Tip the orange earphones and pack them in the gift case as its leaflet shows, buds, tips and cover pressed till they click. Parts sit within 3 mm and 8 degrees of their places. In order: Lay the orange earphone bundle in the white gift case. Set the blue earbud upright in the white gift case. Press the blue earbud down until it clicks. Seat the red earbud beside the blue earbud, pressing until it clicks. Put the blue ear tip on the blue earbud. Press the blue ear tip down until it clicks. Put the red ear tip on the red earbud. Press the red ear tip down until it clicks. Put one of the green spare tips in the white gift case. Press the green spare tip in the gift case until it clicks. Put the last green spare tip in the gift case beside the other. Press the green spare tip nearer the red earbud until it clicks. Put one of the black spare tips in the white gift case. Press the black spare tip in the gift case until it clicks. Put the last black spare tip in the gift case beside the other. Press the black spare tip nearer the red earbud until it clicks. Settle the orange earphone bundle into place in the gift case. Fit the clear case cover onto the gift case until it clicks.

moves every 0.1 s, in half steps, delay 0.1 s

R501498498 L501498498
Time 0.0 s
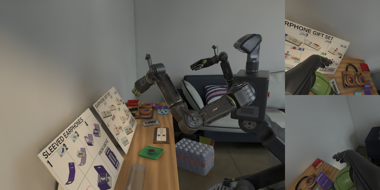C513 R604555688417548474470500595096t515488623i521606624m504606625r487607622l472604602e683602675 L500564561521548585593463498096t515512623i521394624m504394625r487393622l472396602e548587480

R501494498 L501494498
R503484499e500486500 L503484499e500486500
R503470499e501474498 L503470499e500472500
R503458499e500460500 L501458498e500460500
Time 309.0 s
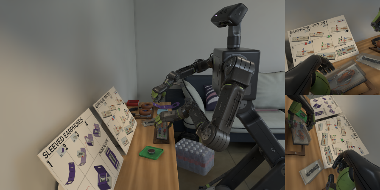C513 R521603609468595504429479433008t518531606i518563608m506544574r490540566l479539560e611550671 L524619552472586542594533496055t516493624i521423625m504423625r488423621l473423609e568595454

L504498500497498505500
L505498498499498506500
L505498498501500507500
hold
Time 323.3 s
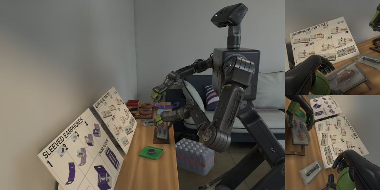C513 R521603609468595504429479433008t518531606i518563608m506544574r490540566l479539560e611550671 L525619552468585541593537496055t516493624i521423625m504423625r488422621l472422609e569596455

hold
hold
L498500499495502493500
L495504502491504484500
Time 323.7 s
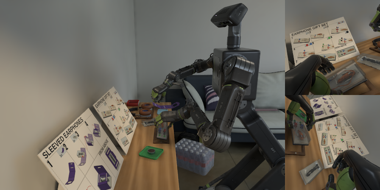C513 R521603609468595504429479433008t518531606i518563608m506544574r490540566l479539560e611550671 L525620552469586541593536496055t516493624i521423625m504423625r488422621l472422609e568596455

L488508505489504478500
L487510507487504474500
L487510507484502471500e458484527
L488506505482502470500
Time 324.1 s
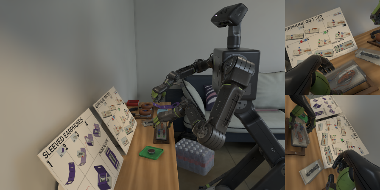C513 R521603609468595504429479433008t518531606i518563608m506544574r490540566l479539560e611550671 L523622554486593533598519490055t516493624i521423625m504423625r488422621l472422609e561594460

L488502505484502471500
L490502506486502472500
L491500504487502474500
L492498502489502478500
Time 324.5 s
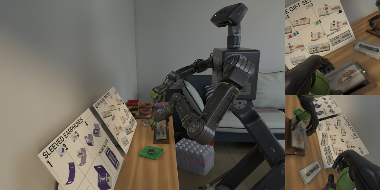C513 R521603609468595504429479433008t518531606i518563608m506544574r490540566l479539560e611550671 L521624555507597522599496488055t516493624i521423625m504423625r488422621l472422609e554591467

L493496501494500485500
L496496500498500492500
L498496499500500496500
hold
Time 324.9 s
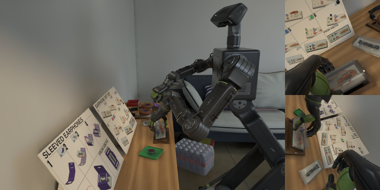C513 R521603609468595504429479433008t518531606i518563608m506544574r490540566l479539560e611550671 L520624555517597518598485488055t516493624i521423625m504423625r488422621l472422609e552590469

hold
hold
hold
hold
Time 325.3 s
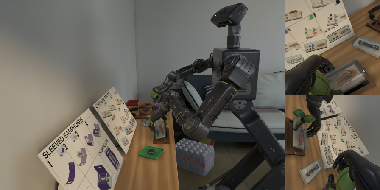C513 R521603609468595504429479433008t518531606i518563608m506544574r490540566l479539560e611550671 L520624555517597518598485488055t516493624i521423625m504423625r488422621l472422609e552590469

L499498497499500497500
L496496498499500493500
L496496498499500490500
L496496498499500493500
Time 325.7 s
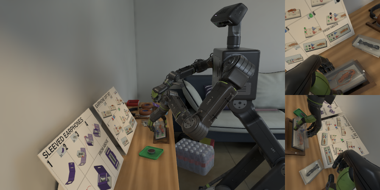C513 R521603609468595504429479433008t518531606i518563608m506544574r490540566l479539560e611550671 L519624555522596517597480488055t516493624i521423625m504423625r488422621l472422609e551589470

hold
hold
hold
hold
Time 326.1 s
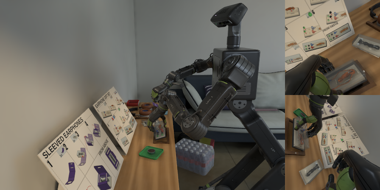C513 R521603609468595504429479433008t518531606i518563608m506544574r490540566l479539560e611550671 L519624555523596518597479488055t516493624i521423625m504423625r488422621l472422609e551589470

L505498498501500507500
L508500498501500514500
L511500497502500517500
L514498496503500520500
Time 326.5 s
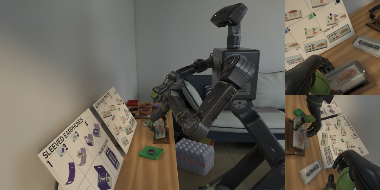C513 R521603609468595504429479433008t518531606i518563608m506544574r490540566l479539560e611550671 L520624555515597518598487488055t516493624i521423625m504423625r488422621l472422609e552590469

L514500496503500520500
L511500497503500520500e511506488
L511502497503500520500e510506490
L511502497503500520500e513508489
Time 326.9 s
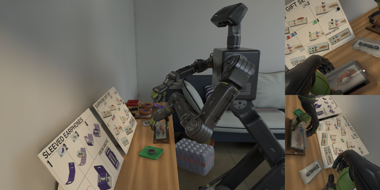C513 R521603609468595504429479433008t518531606i518563608m506544574r490540566l479539560e611550671 L522625555500598520599503488055t516493624i521423625m504423625r488422621l472422609e555592466

L511502497503500520500t501477497i501512498r499502500l501502500e516508493
L510500499503500520500e515508494
L510498499502500517500
L508496498501500514500
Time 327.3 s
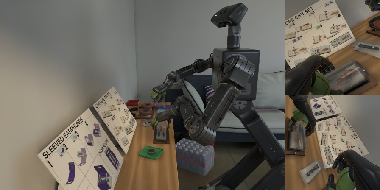C513 R521603609468595504429479433008t518531606i518563608m506544574r490540566l479539560e611550671 L523625555486597522598517488055t517493624i522423625m504423625r487422621l473422609e558594465

L506494497500500512500
L506496497501500510500
L506496497502500508500
L504496497502500505500
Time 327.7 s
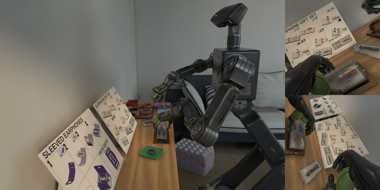C513 R521603609468595504429479433008t518531606i518563608m506544574r490540566l479539560e611550671 L524625555478595523596525488055t517493624i522423625m504423625r487422621l473422609e560595464

L504496497500500504500
hold
L503498499501500503500
hold
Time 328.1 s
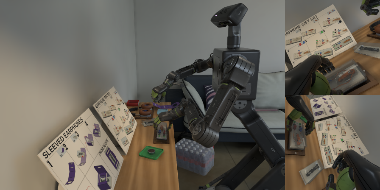C513 R521603609468595504429479433008t518531606i518563608m506544574r490540566l479539560e611550671 L524624555476594523596527488055t517493624i522423625m504423625r487422621l473422609e561595464

hold
L501496498
hold
Lt499477497i499512498r501503500l499501500
L504496497501500503500
L504496497502500505500
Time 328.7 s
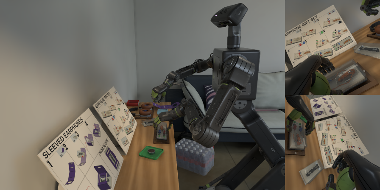C513 R521603609468595504429479433008t518531606i518563608m506544574r490540566l479539560e611550671 L524624555475594523595528489055t517493624i521423625m504423625r488423622l472423609e561595464

L504498497502500505500
L504496497
hold
hold
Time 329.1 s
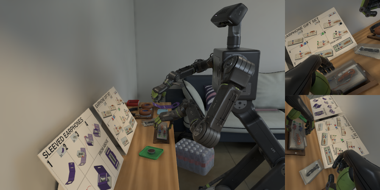C513 R521603609468595504429479433008t518531606i518563608m506544574r490540566l479539560e611550671 L524624555473593523595530489055t517493624i521423625m504423625r488423622l472423609e562596463

L501498498
hold
L502496496501500503500
L504496497500500504500
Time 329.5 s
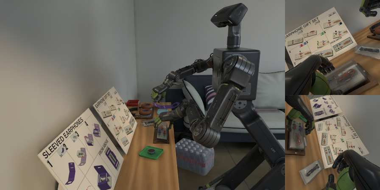C513 R521603609468595504429479433008t518531606i518563608m506544574r490540566l479539560e611550671 L524624555472593524594531489055t517493624i521423625m504423625r488423622l472423609e562596463

L504498497500500504500
L504498497500500504500
L504498497501500503500
hold
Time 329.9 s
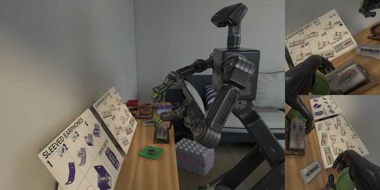C513 R521603609468595504429479433008t518531606i518563608m506544574r490540566l479539560e611550671 L524624555470592523594534489055t517493624i521423625m504423625r488423622l472423609e562596463

hold
hold
hold
hold
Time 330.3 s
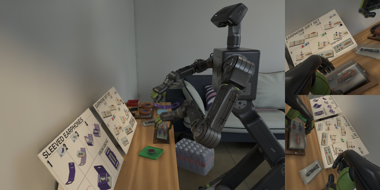C513 R521603609468595504429479433008t518531606i518563608m506544574r490540566l479539560e611550671 L525624555470592524594534489055t517493624i521423625m504423625r488423622l472423609e563596463

L501496498
Lt498477497r500503499l501502500
hold
L501498498501500498500
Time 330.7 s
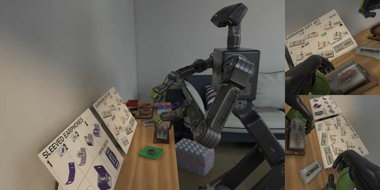C513 R521603609468595504429479433008t518531606i518563608m506544574r490540566l479539560e611550671 L524624555470592524594533489055t516493624i521423625m504423625r488423621l472423609e562596463

L501498498499500497500
L499498497500500496500
L499498497500500496500
L499498497498500495500
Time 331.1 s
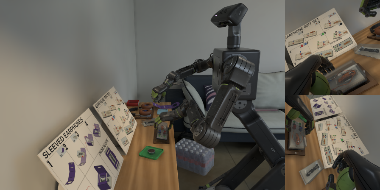C513 R521603609468595504429479433008t518531606i518563608m506544574r490540566l479539560e611550671 L524624555473593523595531489055t516493624i521423625m504423625r488423621l472423609e562596463

L498498499498500495500
L498498499501500494500
L499498497500500496500
L499498497500500496500
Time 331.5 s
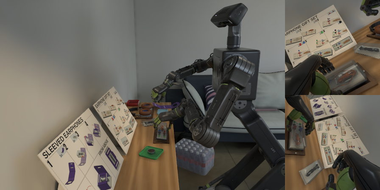C513 R521603609468595504429479433008t518531606i518563608m506544574r490540566l479539560e611550671 L524625555477595523596526489055t516493624i521423625m504423625r488423621l472423609e561595464

L499498497499500497500e491494500
L501500498499500497500
hold
hold
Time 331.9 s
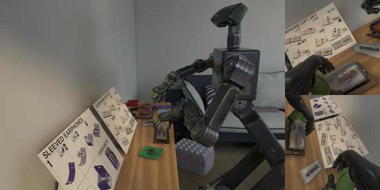C513 R521603609468595504429479433008t518531606i518563608m506544574r490540566l479539560e611550671 L524625555479595522596524489055t516493624i521423625m504423625r488423621l472423609e560595464

L501496498t499477498m501505499l499501500
hold
hold
L504496497501500503500
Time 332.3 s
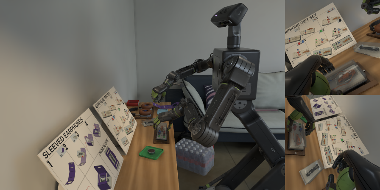C513 R521603609468595504429479433008t518531606i518563608m506544574r490540566l479539560e611550671 L524625555479595523596524489055t516493624i521423625m504423625r488423621l472422609e560595464

L504494497502500505500
L505494498501500507500
L505496498501500507500
L504496497502500505500
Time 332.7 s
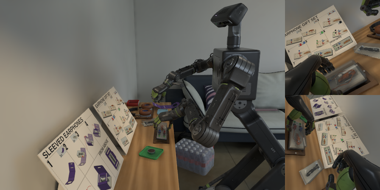C513 R521603609468595504429479433008t518531606i518563608m506544574r490540566l479539560e611550671 L524624555474594523595529489055t516493624i521423625m504423625r488423621l472422609e561595464

L504496497502500505500
L504496497502500505500
L504498497500500504500
L504498497500500504500
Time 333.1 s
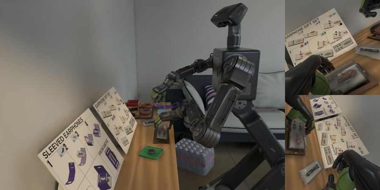C513 R521603609468595504429479433008t518531606i518563608m506544574r490540566l479539560e611550671 L524624555471593524594532489055t516493624i521423625m504423625r488423621l472422609e562596463

hold
hold
L502496496
hold
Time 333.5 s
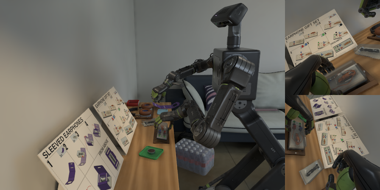C513 R521603609468595504429479433008t518531606i518563608m506544574r490540566l479539560e611550671 L525624555470592524594533489055t516493624i521423625m504423625r488423621l472422609e562596463

hold
L504496497502500505500
L505496498501500510500t500476497m500505499l501502500
L506496497501500510500
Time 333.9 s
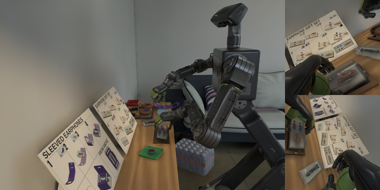C513 R521603609468595504429479433008t518531606i518563608m506544574r490540566l479539560e611550671 L525624554467591524592537489055t516493624i521423625m504423625r488423621l472422609e563596463

L506496497502500508500
L505496498502500508500
L505496498500500509500
L505496498501500510500
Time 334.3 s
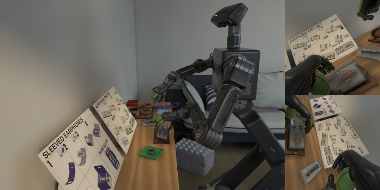C513 R521603609468595504429479433008t518531606i518563608m506544574r490540566l479539560e611550671 L525623554461589525590542489055t516493624i521423625m504423625r488423621l472423609e564597462

L506496497501500510500
L506496497501500510500
L508496498501500510500
L506498497501500510500e500500500
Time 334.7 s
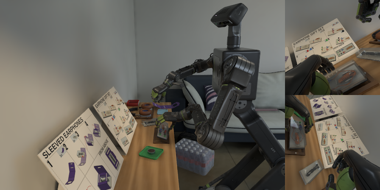C513 R521603609468595504429479433008t518531606i518563608m506544574r490540566l479539560e611550671 L526623554455585526586549490055t516493624i521423625m504423625r488423621l472423609e566598462

L505498498501500507500
L504496497500500504500
hold
Lt500476498l499502500
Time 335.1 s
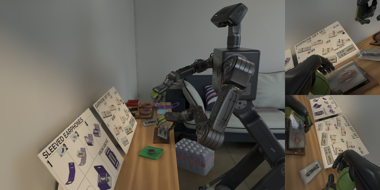C513 R521603609468595504429479433008t518531606i518563608m506544574r490540566l479539560e611550671 L527623554451584526585552490055t516493624i521423625m504423625r488423621l472423609e566598462

hold
hold
L499498497500500496500
L496498498499500493500
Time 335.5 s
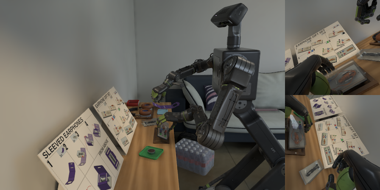C513 R521603609468595504429479433008t518531606i518563608m506544574r490540566l479539560e611550671 L527623554453584526585551490055t516493624i521423625m504423625r488423621l472423609e566598462

L496498500500500491500
L496498498500500488500
L496498498500500488500
L496498498499500490500
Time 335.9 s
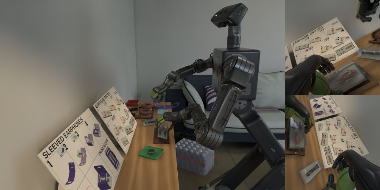C513 R521603609468595504429479433008t518531606i518563608m506544574r490540566l479539560e611550671 L526623554459588525589544489055t516493624i521423625m504423625r488423621l472423609e565597462

L496498500499500490500
L496498500500500488500
L496498498499500490500
L497498496499500490500
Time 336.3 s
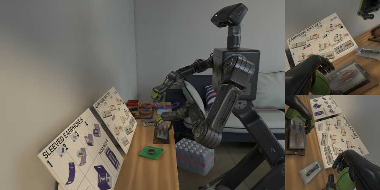C513 R521603609468595504429479433008t518531606i518563608m506544574r490540566l479539560e611550671 L525624555467591524592537489055t516493624i521423625m504423625r488423621l472423609e563596463

L497498496499500493500
L498498499499500493500
L498500499
L499498497500500496500
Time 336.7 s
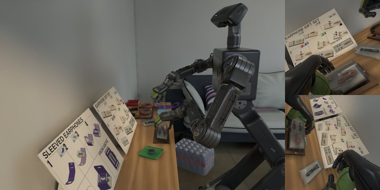C513 R521603609468595504429479433008t518531606i518563608m506544574r490540566l479539560e611550671 L524624555472593523594532489055t516493624i521423625m504423625r488423621l472423609e562596463

hold
L501496498
hold
hold
hold
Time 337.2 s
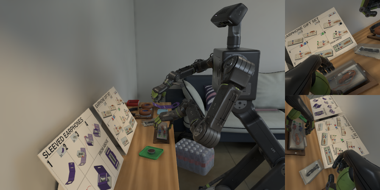C513 R521603609468595504429479433008t518531606i518563608m506544574r490540566l479539560e611550671 L524624555473593523595530489055t516493624i521423625m504423625r488423621l472423609e562596463

L501498498499500497500
L499498497m500505499r501503500l501502500
L499498497500500496500
L499498497500500496500
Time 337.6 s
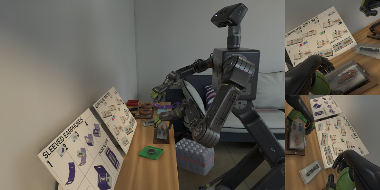C513 R521603609468595504429479433008t518531606i518563608m506544574r490540566l479539560e611550671 L524624555475594523595528489055t516493624i521423625m504423625r488423621l472423609e562596464

L499498497498500495500
L499498497498500495500
L498498499500500496500e490494501
L498498499500500496500
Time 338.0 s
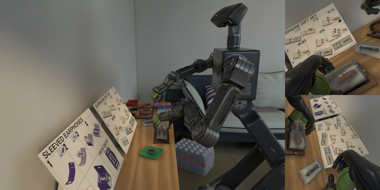C513 R521603609468595504429479433008t518531606i518563608m506544574r490540566l479539560e611550671 L523625555479595522596524488055t516493624i521423625m504423625r488423621l473423609e560595464

L501498498500500496500
L501498498500500496500
hold
hold
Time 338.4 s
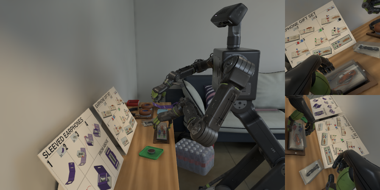C513 R521603609468595504429479433008t518531606i518563608m506544574r490540566l479539560e611550671 L523625555482596522597521488055t516493624i521423625m504423625r488423621l473423609e560595464

L499498497499500497500
L496500498499500493500
L496500498499500490500
L498500499499500490500
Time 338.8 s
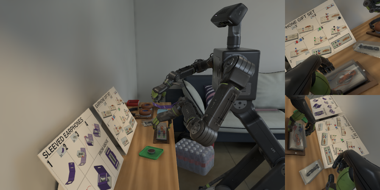C513 R521603609468595504429479433008t518531606i518563608m506544574r490540566l479539560e611550671 L523625555486597522598517488055t516493624i521423625m504423625r488423621l473423609e559594465

hold
L501498498
hold
hold
L501500498
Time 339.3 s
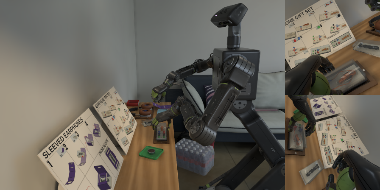C513 R521603609468595504429479433008t518531606i518563608m506544574r490540566l479539560e611550671 L523626555488597521598514488055t516493624i521423625m504423625r488423621l473423609e558594465

L501504498
L501504498
L502502496
L502502496
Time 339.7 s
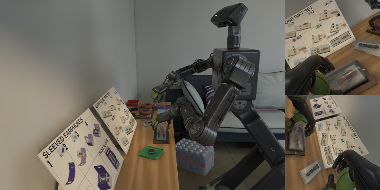C513 R521603609468595504429479433008t518531606i518563608m506544574r490540566l479539560e611550671 L523627555489597521598514488055t516493624i521423625m504423625r488423621l473423609e559594465

L501504498t499477497r500503499l499502500
L501504498
hold
L501500498
